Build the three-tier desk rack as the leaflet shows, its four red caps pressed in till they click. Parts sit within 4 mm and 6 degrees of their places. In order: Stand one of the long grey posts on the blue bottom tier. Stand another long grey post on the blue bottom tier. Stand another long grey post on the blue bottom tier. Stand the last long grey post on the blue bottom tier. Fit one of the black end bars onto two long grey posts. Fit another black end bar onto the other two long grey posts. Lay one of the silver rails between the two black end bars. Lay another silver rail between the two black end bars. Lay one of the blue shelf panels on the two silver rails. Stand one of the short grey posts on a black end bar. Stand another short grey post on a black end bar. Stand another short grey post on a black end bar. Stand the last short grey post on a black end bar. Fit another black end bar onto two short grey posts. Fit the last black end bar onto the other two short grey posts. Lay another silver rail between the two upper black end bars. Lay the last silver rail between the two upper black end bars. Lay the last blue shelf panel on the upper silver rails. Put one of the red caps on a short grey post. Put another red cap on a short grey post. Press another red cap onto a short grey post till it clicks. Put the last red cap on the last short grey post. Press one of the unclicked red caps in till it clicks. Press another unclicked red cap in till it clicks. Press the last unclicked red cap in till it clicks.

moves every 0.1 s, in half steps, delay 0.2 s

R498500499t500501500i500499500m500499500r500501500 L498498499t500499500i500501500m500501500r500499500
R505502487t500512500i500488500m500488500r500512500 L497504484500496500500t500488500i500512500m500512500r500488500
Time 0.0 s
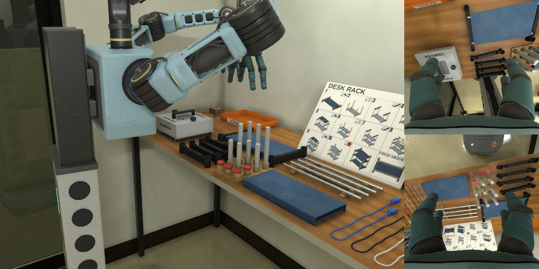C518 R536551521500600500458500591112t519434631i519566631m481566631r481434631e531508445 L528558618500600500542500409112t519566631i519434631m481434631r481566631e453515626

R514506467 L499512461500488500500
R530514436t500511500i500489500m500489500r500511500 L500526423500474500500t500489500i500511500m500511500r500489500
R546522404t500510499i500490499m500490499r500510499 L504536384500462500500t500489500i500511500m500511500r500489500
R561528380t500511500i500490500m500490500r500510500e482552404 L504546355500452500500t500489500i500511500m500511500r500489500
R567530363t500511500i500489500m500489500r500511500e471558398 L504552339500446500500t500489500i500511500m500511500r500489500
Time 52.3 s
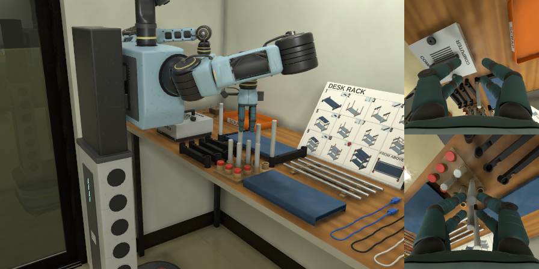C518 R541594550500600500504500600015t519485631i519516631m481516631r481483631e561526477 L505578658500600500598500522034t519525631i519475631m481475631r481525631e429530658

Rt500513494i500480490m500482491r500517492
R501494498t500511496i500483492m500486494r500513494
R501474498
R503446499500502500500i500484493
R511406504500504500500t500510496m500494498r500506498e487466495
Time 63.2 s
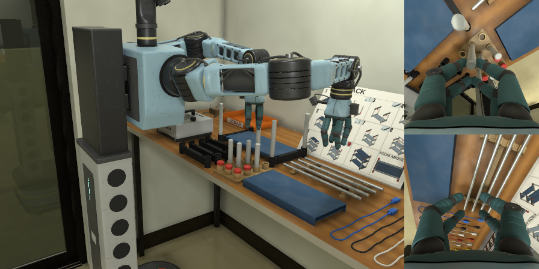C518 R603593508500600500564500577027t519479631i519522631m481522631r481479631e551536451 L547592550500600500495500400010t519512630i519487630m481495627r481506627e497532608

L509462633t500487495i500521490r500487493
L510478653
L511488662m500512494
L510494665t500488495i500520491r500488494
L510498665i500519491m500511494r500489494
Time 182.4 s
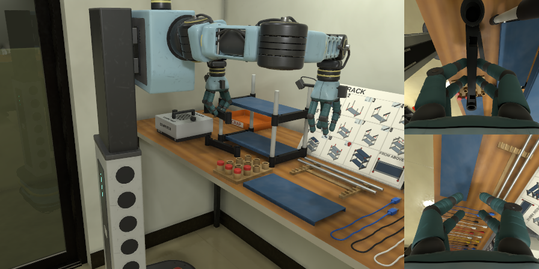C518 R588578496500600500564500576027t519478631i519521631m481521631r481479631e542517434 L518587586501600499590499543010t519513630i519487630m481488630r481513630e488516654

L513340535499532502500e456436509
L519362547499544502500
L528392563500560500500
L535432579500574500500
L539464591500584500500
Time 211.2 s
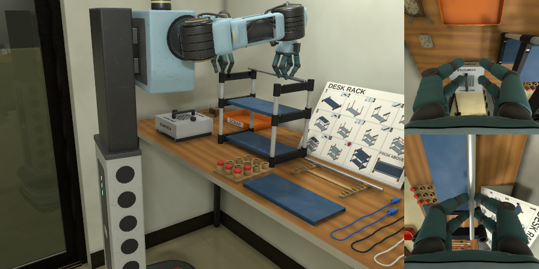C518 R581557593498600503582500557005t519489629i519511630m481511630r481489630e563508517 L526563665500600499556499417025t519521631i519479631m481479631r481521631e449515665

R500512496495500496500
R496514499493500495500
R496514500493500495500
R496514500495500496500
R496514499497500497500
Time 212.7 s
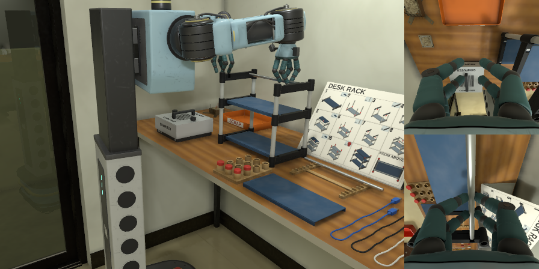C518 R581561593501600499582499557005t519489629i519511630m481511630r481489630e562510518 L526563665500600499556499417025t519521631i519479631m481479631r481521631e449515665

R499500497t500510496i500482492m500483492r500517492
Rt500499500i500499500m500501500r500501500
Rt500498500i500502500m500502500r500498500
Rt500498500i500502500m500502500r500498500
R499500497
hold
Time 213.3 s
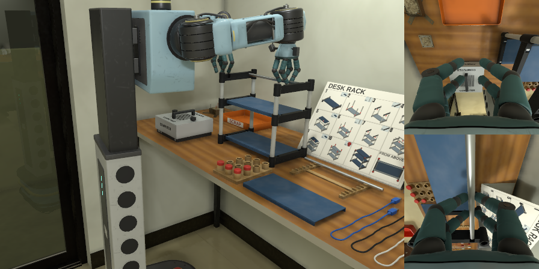C518 R581561593502600499582499557009t519487630i519512631m481513630r481488630e562510518 L526563665500600500556499417025t519521631i519479631m481479631r481521631e449515665

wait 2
R500486496
R501466492
R513446471
R534436436503500499500i500502500m500501500r500499500
R554440400503500497500t500498500i500503500m500502500r500498500
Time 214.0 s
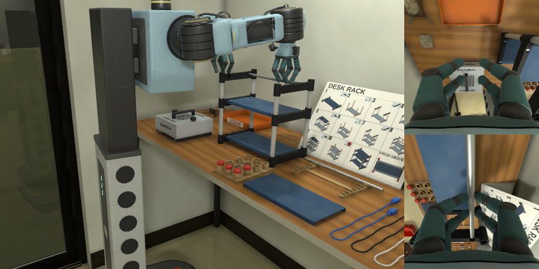C518 R581560592502600499582499557011t519486630i519513631m481514630r481487630e562509518 L526563665500600500556499417025t519521631i519479631m481479631r481521631e449515665

R570454374503502497500t500497501m500503501r500497501e529482393
R576478364503502497500i500502500r500497501e524492383
R576508362503502497500t500498501
R570544372i500501500
R564580385501500496500m500501500
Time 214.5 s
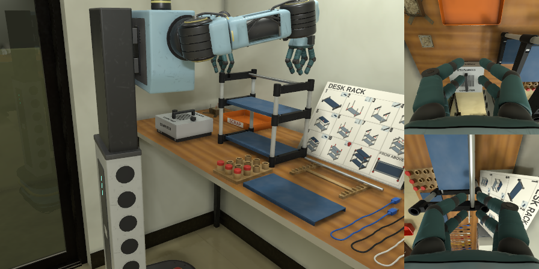C518 R592549575503600501583497556016t519484630i519516631m481516631r481484631e567505502 L526563665500600499556499417025t519521631i519479631m481479631r481521631e449515665

R557608397
R554622405501500496500
R551628408e496550437
R550630410503502497500e495546443
R548630409
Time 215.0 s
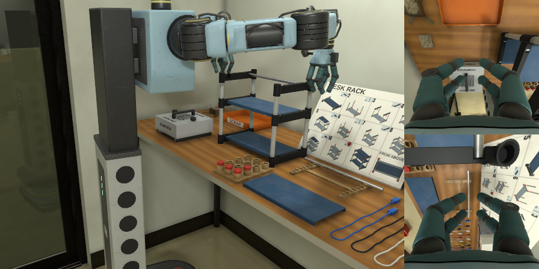C518 R605564554505600503583494556018t519483631i519517631m481517631r481483631e569513483 L526563665500600499556499417025t519521631i519479631m481479631r481521631e449515665

R548630409501502496500
R549630407501500496500
R550630410502500494500
R550626412
R546620417
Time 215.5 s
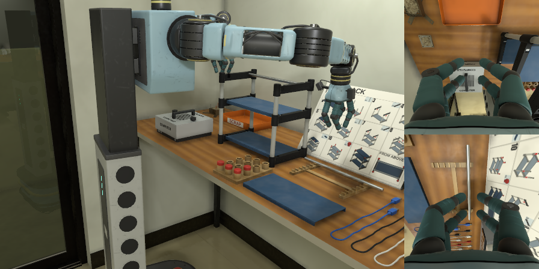C518 R615590537506600504583492555018t519483631i519517631m481517631r481483631e567523473 L526563665501600500556499417025t519521631i519479631m481479631r481521631e449515665

R540602427501500496500
R530580443
R520552463
R510528478501502496500
hold
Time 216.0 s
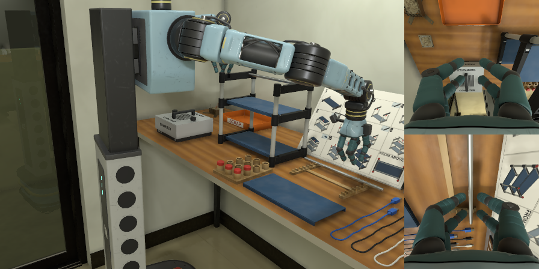C518 R624612521508600505583490555018t519483631i519517631m481517631r481483631e565532470 L526563665500600500556499417025t519521631i519479631m481479631r481521631e449515665

hold
R498500499500500500500
hold
hold
R498498499
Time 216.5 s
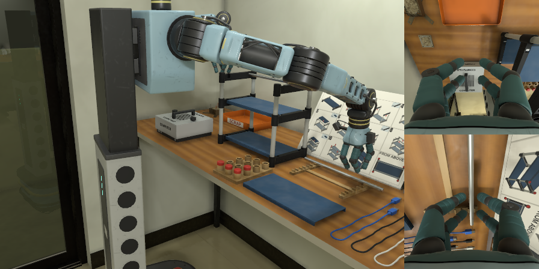C518 R626616519510599506583489554018t519483631i519517631m481517631r481483631e565534470 L526563665500600500556499417025t519521631i519479631m481479631r481521631e449515665

hold
hold
hold
R497498501
hold
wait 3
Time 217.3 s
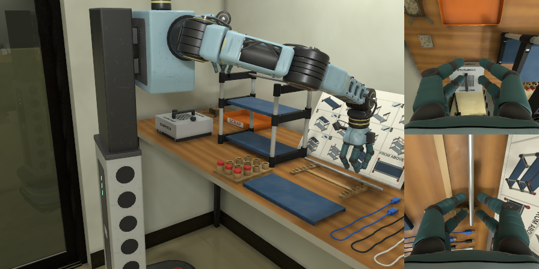C518 R626616519509599505583489554018t519483631i519517631m481517631r481483631e565534471 L526563665500600500556499417025t519521631i519479631m481479631r481521631e449515665

R500512500e500502511
R500528500e502508518
R502542501
R501550503
R502548501
R499542502
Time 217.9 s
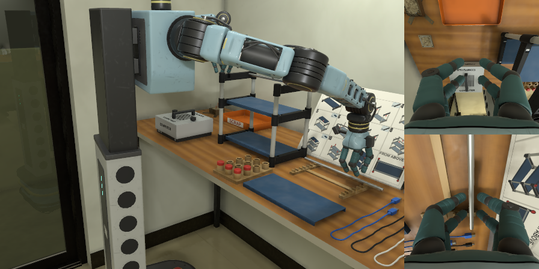C518 R626620519509599506583489554018t519483631i519517631m481517631r481483631e565535473 L526563665500600500556499417025t519521631i519479631m481479631r481521631e449515665

R500528500
hold
hold
hold
hold
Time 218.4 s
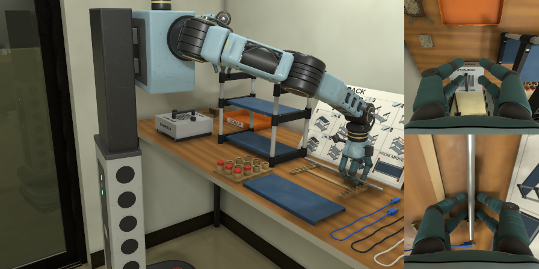C518 R627627520509599505583490554018t519483631i519517631m481517631r481483631e565539477 L526563665500600500556499417025t519521631i519479631m481479631r481521631e449515665

Rt500504500i500496500m500495500r500505500
hold
Rt500504500i500496500m500495500
Rt500500501i500499500m500499500r500501500
Rt500509496i500486494m500485493r500515493
Rt500518491i500473485m500472484r500528484
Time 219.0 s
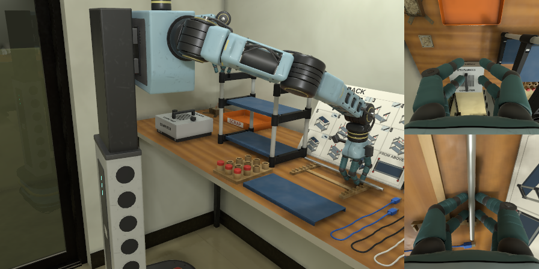C518 R627627520509599505583489554011t519487631i519514631m481513631r481487631e565539477 L526563665500600500556499417025t519521631i519479631m481479631r481521631e449515665

R496494499t500521488i500470481m500469480r500532480
R496474499t500518491i500472484m500471483r500529483
R496446499i500473484r500528483
R495404502t500517491i500472483m500470482r500529482
R492368505e503438458
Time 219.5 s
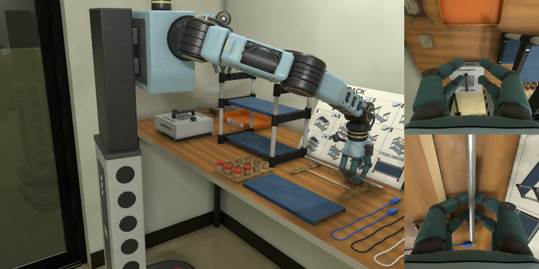C518 R627626520509599505583489554005t519490629i519511630m481511630r481490630e565539476 L526563665500600500556499417025t519521631i519479631m481479631r481521631e449515665

R487344506e499430455
R485332507e500428464
R485328507e497432469
R486326508e499434480
R486324508
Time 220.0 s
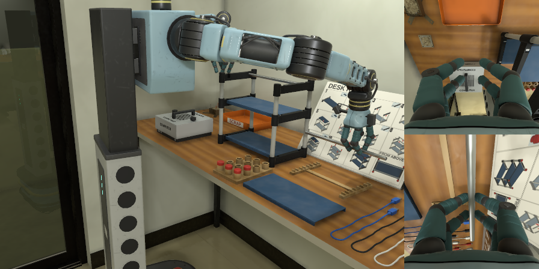C518 R625599521510599506583489554005t519490629i519511630m481511630r481490630e565528468 L526563665500600500556499417025t519521631i519479631m481479631r481521631e449515665

R486324510
R481324510
R477330515
R449366539499500504500
R418408566498500506500e504462523
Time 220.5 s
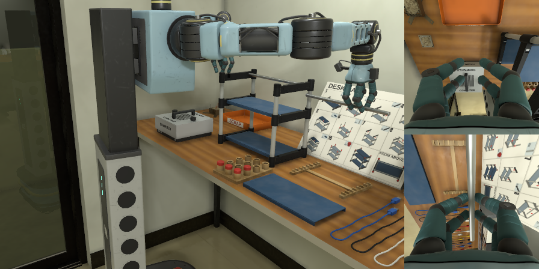C518 R623566523510599506583489554005t519490629i519511630m481511630r481490630e564516464 L526563665500600500556499417025t519521631i519479631m481479631r481521631e449515665

R390450590497498508500e507474528
R375474603495498507500e510478538
R366488609e512484547
R364494610496498505500e515488559
R361496611497498508500e515488569
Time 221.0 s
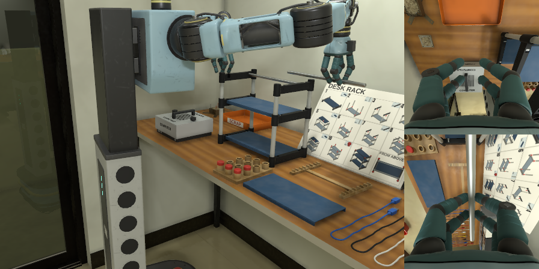C518 R606551537507600504583492555005t519490629i519511630m481511630r481490630e565508467 L526563665500600500556499417025t519521631i519479631m481479631r481521631e449515665

R363498612e513486579
R363500612497500508500i500471482m500470481e511486591
R363506612497500508500e507488596
R370514606
R379522598500498506500
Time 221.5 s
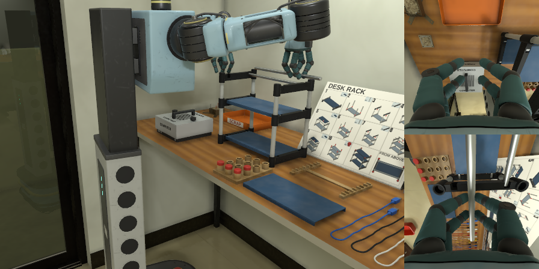C518 R580550558504600501583496556005t519490629i519511630m481511630r481490630e567505480 L526563665500600500556499417025t519521631i519479631m481479631r481521631e449515665

R401524579
R424520557500498504500
R452512533
hold
hold
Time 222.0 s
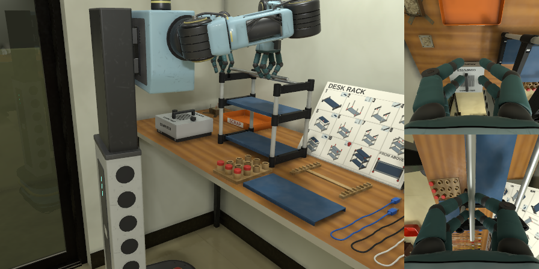C518 R560554575502600500583499556005t519490629i519511630m481511630r481490630e567505498 L526563665500600500556499417025t519521631i519479631m481479631r481521631e449515665

hold
R499500497
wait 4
R500500496
hold
R500500496
hold
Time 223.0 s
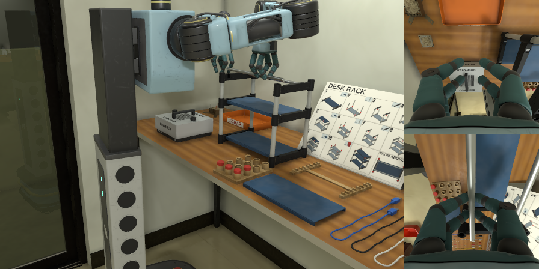C518 R558555576501600500583499556005t519490629i519511630m481511630r481490630e567505500 L526563665500600500556499417025t519521631i519479631m481479631r481521631e449515665

hold
R499502497501500503500
R498506499505500504500
R498510499507500505500
R498512499
R499514497
R499514497
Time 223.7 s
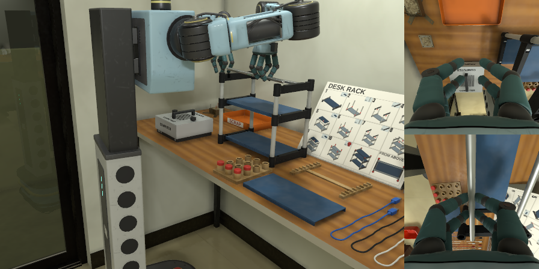C518 R558556577499600502583500556005t519490629i519511630m481511630r481490630e567506500 L526563665500600499556499417025t519521631i519479631m481479631r481521631e449515665

R503512492502500501500t500516492i500471481m500469480r500529481
R504508489
R504508489500500500500
R503510491498500499500
R500512496497500497500
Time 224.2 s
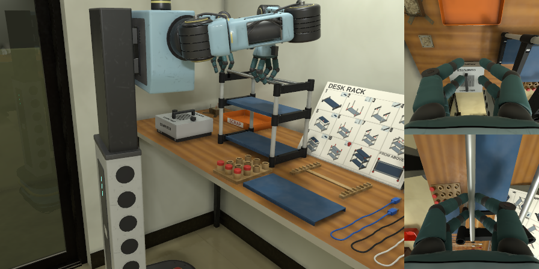C518 R558558576498600503582499557005t519490629i519511629m481511630r481490630e568508498 L526563665500600499556499417025t519521631i519479631m481479631r481521631e449515665

R498512499495500496500
R496512500493500495500
R496514500493500495500
R498514499
R498514499
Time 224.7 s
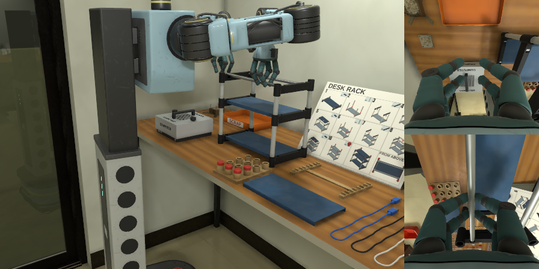C518 R558561576500600500582500557005t519490629i519511629m481511630r481490630e568509499 L526563665500600500556499417025t519521631i519479631m481479631r481521631e449515665

R499510497e499496504
R500498496e500500500
R500498496t500517492i500471481m500469479r500530481
hold
hold
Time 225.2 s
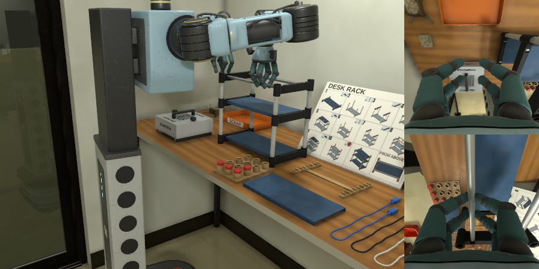C518 R558562576501600499583499556004t519489629i519510629m481511630r481490630e568508501 L526563665501600500556499417025t519521631i519479631m481479631r481521631e449515665

hold
hold
Rt500513494i500477487m500475486r500524487 L508488477t500503500i500497500m500498500r500503500
Rt500505498i500492496m500491496r500509496 L520478456
R499498497t500499500i500501500m500501500r500499500 L539462423t500502500m500498500
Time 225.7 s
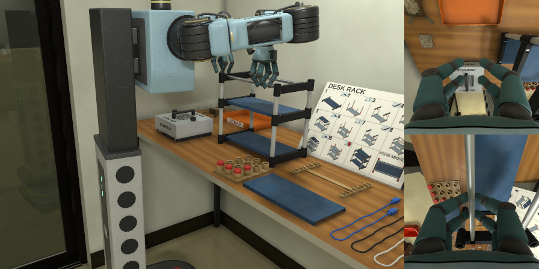C518 R558562576501600499582499557005t519489629i519510629m481511630r481490630e568509500 L526563665500600500556499417025t519521631i519479631m481479631r481521631e449515665

R499496497t500497500i500503500m500503500r500497500 L553450396500502500500r500501500
R497478497500498500500t500495500i500504500m500505500r500495500 L565442375
R494458493500492500500t500492501i500508501m500508500r500491500 L569442364
R481444482500472500500t500492501i500508501 L572452356500502500500e611468470
R464444470500450500500t500495501m500505501r500494501 L573464352e614468461
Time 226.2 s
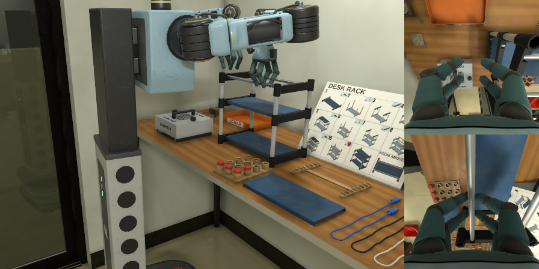C518 R558561576501600499582500557013t519485630i519514629m481515630r481486630e568508501 L535555649500600500555500417031t519523631i519477631m481477631r481523631e459513664

R452462461499430502500i500503501 L574476350500504500500
R446488455499420502500 L575484349
R443532451499416502500m500501500 L577488347
R443572451499414502500 L577490347499502497500
R444608454499418502500 L577492347
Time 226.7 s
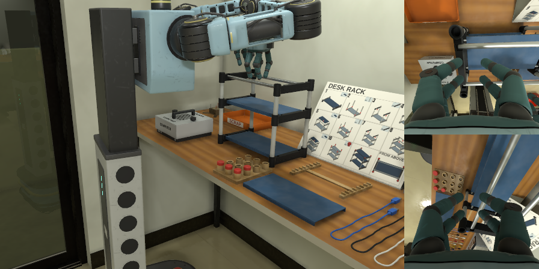C518 R551553570502600499555500583026t519479631i519521631m481521631r481479631e568506497 L550549621499600500554501416031t519523631i519477631m481477631r481523631e481507657

R448630457499422502500e507558475 L577492349499502497500
R449642460499426502500 L572494356499502497500
R451648461499428502500 L566494367
R451650461499428502500 L553494391499502497500
R450650462499430502500 L540496419
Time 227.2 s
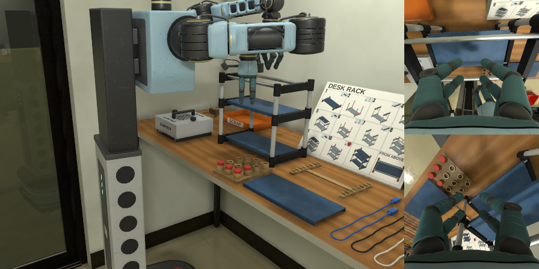C518 R541576562501600499504500600026t519479631i519521631m481522631r481479631e569515492 L566548592500600500553500415031t519523631i519477631m481477631r481523631e503505639

R453642466502432501500 L524498453
R456628469502438501500e494552500
R465604474502450501500
R472576479500464500500
R483546487500478500500
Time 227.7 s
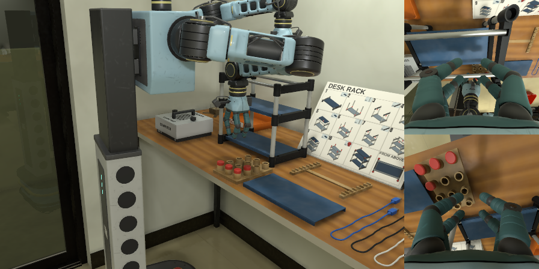C518 R533604555501600500459500591026t519479631i519521631m481522631r481479631e569529491 L573547579500600500552500415031t519523631i519477631m481477631r481523631e512504625

hold
L498498499
hold
R498500499
hold
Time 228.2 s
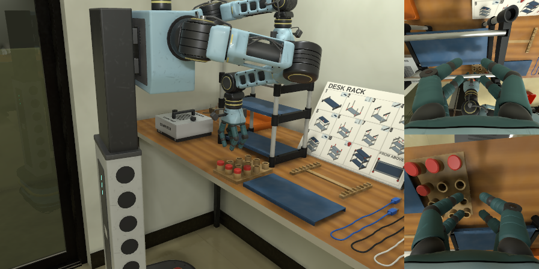C518 R530612553500600500448500585026t519479631i519521631m481522631r481479631e568532491 L573547579500600500552499415031t519523631i519477631m481477631r481523631e512504625

hold
hold
R497498501 L497500503
R497498503
hold
hold
R497500501
L496498500
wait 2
B499498500
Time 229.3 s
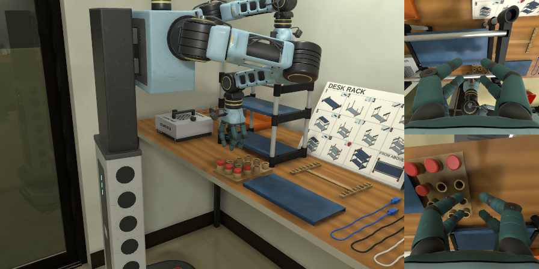C518 R530612553500600500448500585026t519479631i519521631m481522631r481479631e568533492 L573547579501600500552499415031t519523631i519477631m481477631r481523631e512504625

B498491501
B496480502
B493469503
B491459503
B489450504
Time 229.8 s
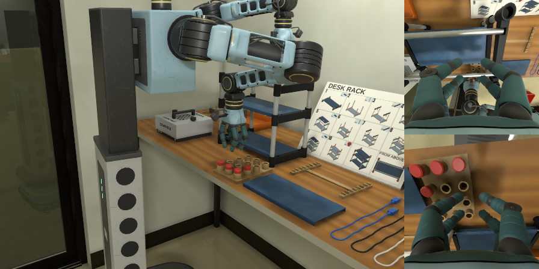C518 R531612550501600500448501585026t519479631i519521631m481522631r481479631e569533488 L573547576501600499552499415031t519523631i519476631m481477631r481523631e512504622

B488444505
B487439506
B487436506
B486435506
B486436505
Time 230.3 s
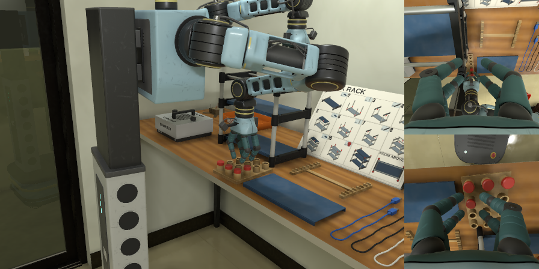C518 R537612522501600500446500584026t519479631i519521631m481522631r481479631e575533464 L579547549501600500554499416031t519523631i519477631m481477631r481523631e517504597

B486438505
B487442505
B489448505
B491456504
B493465503
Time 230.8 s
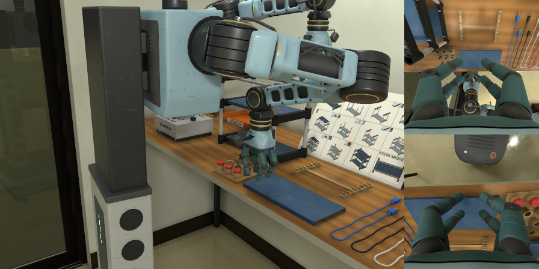C518 R545612491500600501445500583026t519479631i519521631m481522631r481479631e584533434 L586547518500600500555500417031t519523631i519477631m481477631r481523631e523504565

B494476502
B497486501
hold
hold
hold
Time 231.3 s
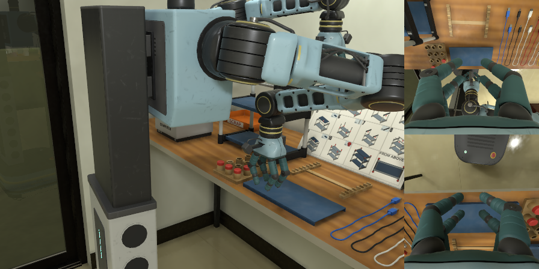C518 R548612478500600501444500583026t519479631i519521631m481522631r481479631e589533419 L590547506501600500556500417031t519523631i519477631m481477631r481523631e526504550

hold
hold
R500510494 L498520495
R503520491 L499546497
R505530491 L500586500
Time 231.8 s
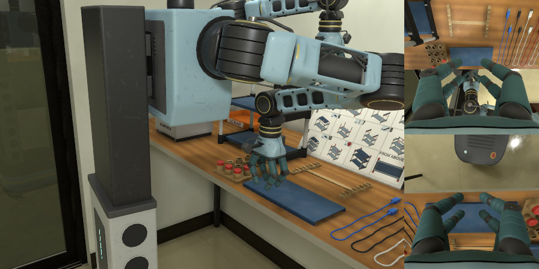C518 R548612478500600500444500583026t519479631i519521631m481522631r481479631e589533419 L589547506501600500556499417031t519523631i519477631m481477631r481523631e527504549

R505528491 L501616498
R503520492 L501638496
L501650496
R499504497 L500656496
L500658496
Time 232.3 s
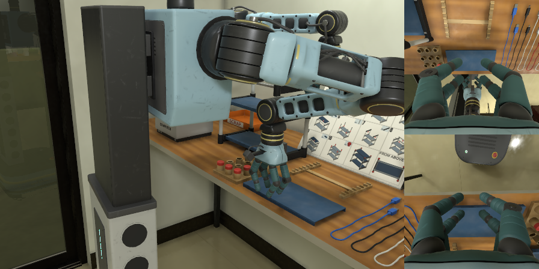C518 R550616477500600500444500583026t519479631i519521631m481522631r481479631e589535417 L590566506500600500556500417031t519523631i519476631m481477631r481523631e527511550

L501660496
L502658494
L502650494
L500636496
L500610496
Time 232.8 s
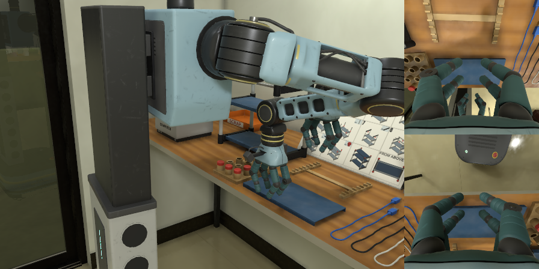C518 R550617477500600500444500583026t519479631i519521631m481522631r481479631e589535417 L591597505500600500556500417031t519523631i519476631m481477631r481523631e529526548

L499582497
L499548497
L497524501
hold
L497502501
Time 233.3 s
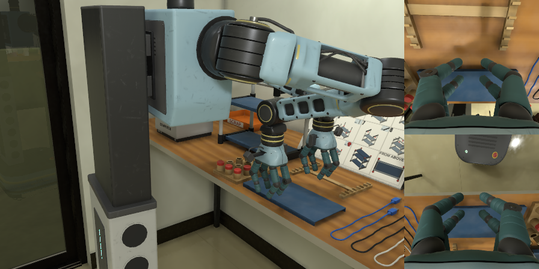C518 R550617476500600500444500583026t519479631i519521631m481522631r481479631e589535417 L591616504500600500556500417031t519523631i519476631m481477631r481523631e529536542

hold
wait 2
R498518506500498500500 L494516504500498500500
R497536509 L490536511
R497554514 L488554515
R498560512 L489558513
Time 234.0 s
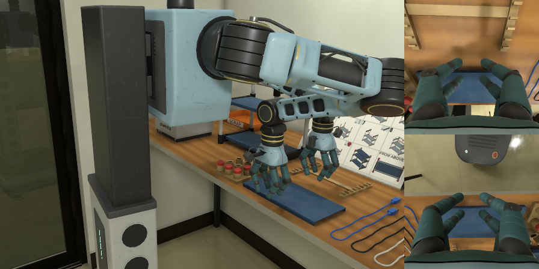C518 R550617477500600500444500583026t519479631i519521631m481522631r481479631e589535417 L591617504501600500556500417031t519523631i519476631m481477631r481523631e529537542

R500554511 L487554506
R505542508 L485542499
R511526510 L484526492
R515512512 L483512489
R512504509 L484504492
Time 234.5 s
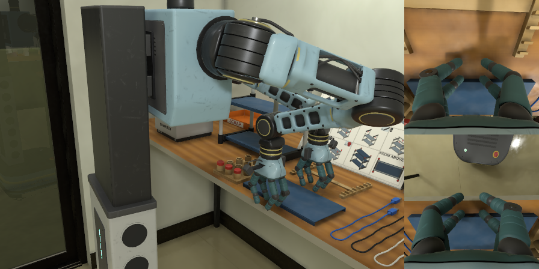C518 R550628479500600500443500582026t519479631i519521631m481522631r481479631e587541420 L589628506500600500557500418031t519523631i519476631m481477631r481523631e528542541

hold
hold
Rm500501501
hold
Rr500499501
R509500505 L491498495m500499501
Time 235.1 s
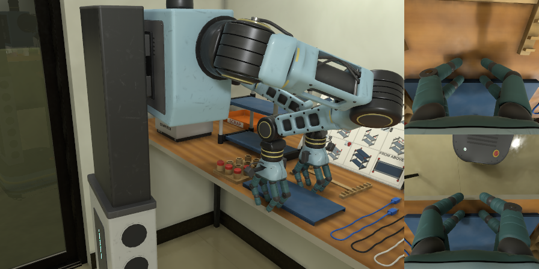C518 R551629480500600500443500582026t519479631i519521631m481521631r481479631e586541421 L588629505501600500557499418031t519523631i519476631m481477631r481524631e527543541

R509480505 L491478495
R509452510 L492450497r500499500
R506408519501498498500e514450503 L488408509499498502500
R503372531501496498500e517430513 L485374524499496502500m500498500
R501348543501494498500 L479350539499494502500
R500338553501494498500 L478342549499494502500
R499340555501494498500 L476344553499494502500
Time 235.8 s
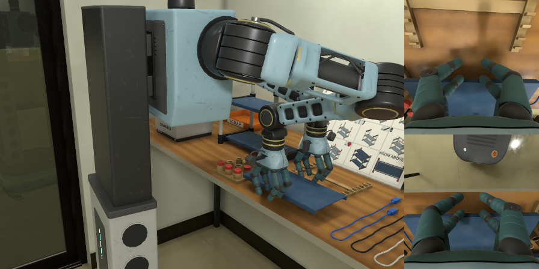C518 R551618481500600500442500582026t519479631i519521631m481522631r481479631e588536421 L588618507501600500558500418031t519523631i519476631m481477632r481523631e527537547

R500350553501494498500 L478352549499494502500m500499500
R501376543501494498500 L479378539
R501406532 L481408527499496504500
R503442520 L485444512
R504468512r500498500 L489470502
